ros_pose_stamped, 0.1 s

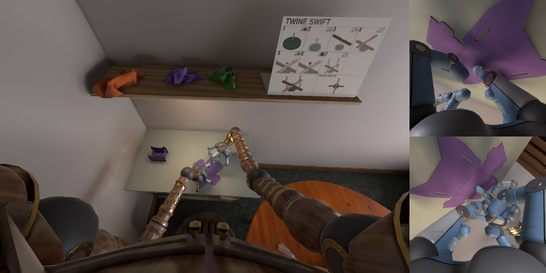R 558 -37 884, -54 52 -66, -47 46 75, 15, tips 0 0 179, 34 0 132, 0 34 132, -35 0 132. L 497 23 817, 37 -35 -86, -62 60 -51, 13, tips 0 -1 178, 34 0 132, 0 -34 132, -34 0 132. Base. Camera 107 4 1850, 58 3 -81, 5 -100 0
right_pose: {position: {x: 0.5575, y: -0.0365, z: 0.8836}, orientation: {x: 0.353, y: -0.839, z: -0.380, w: 0.161}}
right_gripper: {position: 0.0150}
right_thumb: {thumb_x: 0.0000, thumb_y: -0.0002, thumb_z: 0.1785}
right_index: {index_x: 0.0345, index_y: 0.0001, index_z: 0.1325}
right_middle: {middle_x: 0.0002, middle_y: 0.0344, middle_z: 0.1323}
right_ring: {ring_x: -0.0345, ring_y: -0.0003, ring_z: 0.1323}
left_pose: {position: {x: 0.4966, y: 0.0228, z: 0.8171}, orientation: {x: -0.375, y: 0.889, z: -0.242, w: 0.105}}
left_gripper: {position: 0.0133}
left_thumb: {thumb_x: 0.0000, thumb_y: -0.0015, thumb_z: 0.1784}
left_index: {index_x: 0.0339, index_y: 0.0000, index_z: 0.1323}
left_middle: {middle_x: 0.0001, middle_y: -0.0344, middle_z: 0.1317}
left_ring: {ring_x: -0.0345, ring_y: 0.0000, ring_z: 0.1322}
base: {forward: 0.0000, left: 0.0000, turn_left: 0.000}

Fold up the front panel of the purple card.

right_pose: {position: {x: 0.5657, y: -0.0446, z: 0.8920}, orientation: {x: 0.360, y: -0.851, z: -0.353, w: 0.146}}
right_gripper: {position: 0.0149}
right_thumb: {thumb_x: 0.0000, thumb_y: 0.0003, thumb_z: 0.1781}
right_index: {index_x: 0.0346, index_y: 0.0002, index_z: 0.1324}
right_middle: {middle_x: 0.0002, middle_y: 0.0345, middle_z: 0.1322}
right_ring: {ring_x: -0.0341, ring_y: -0.0003, ring_z: 0.1325}
left_pose: {position: {x: 0.4957, y: 0.0238, z: 0.8116}, orientation: {x: -0.376, y: 0.889, z: -0.239, w: 0.103}}
left_gripper: {position: 0.0298}
left_thumb: {thumb_x: 0.0000, thumb_y: 0.0135, thumb_z: 0.1854}
left_index: {index_x: 0.0340, index_y: 0.0000, index_z: 0.1322}
left_middle: {middle_x: 0.0001, middle_y: -0.0345, middle_z: 0.1316}
left_ring: {ring_x: -0.0346, ring_y: 0.0001, ring_z: 0.1321}
base: {forward: 0.0001, left: 0.0000, turn_left: 0.000}
